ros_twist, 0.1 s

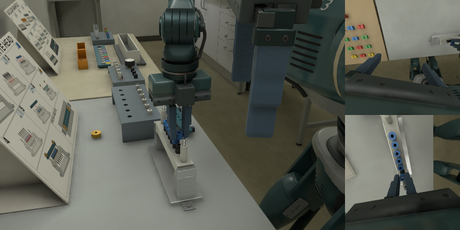R 352 74 134, 0 0 -100, -94 -34 0, 15. L 273 351 341, 0 0 -100, 0 -100 0, 110. Base. Camera 324 633 458, 7 -89 -46, -100 -7 0

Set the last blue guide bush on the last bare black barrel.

right_twist: {linear: {x: 0.000, y: 0.000, z: 0.000}, angular: {x: 0.00, y: 0.00, z: 0.00}}
right_gripper: {position: 0.000}
left_twist: {linear: {x: 0.000, y: 0.000, z: 0.000}, angular: {x: 0.00, y: 0.00, z: 0.00}}
left_gripper: {position: 0.110}
cmd_vel: {linear: {x: 0.000, y: 0.000}, angular: {z: 0.00}}
